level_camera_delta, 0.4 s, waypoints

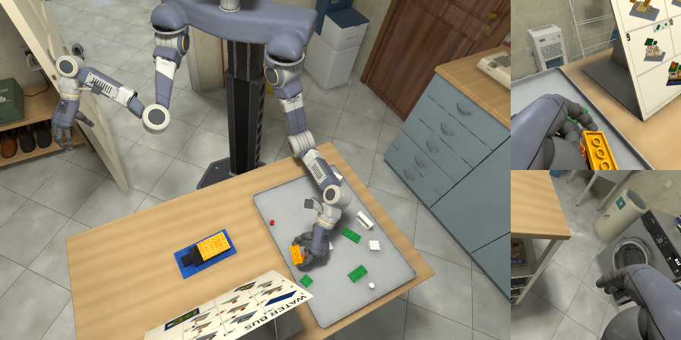R -594 804 699, 0 100 0, -36 0 -93, 96, tips 15 -12 123, 21 106 124, 4 106 125, -13 107 122, -28 104 102. L 177 957 333, -56 83 -8, -13 1 99, 40, tips 15 -9 125, 15 -83 126, 7 -44 64, -10 -42 57, -22 -41 52. Base. Camera 1845, 3 82 58, 100 -4 0

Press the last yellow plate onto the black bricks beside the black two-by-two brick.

R500500500500500500500 L500471507502500489485t501493500i500507500m500500500r500500500l501501501 B500500500
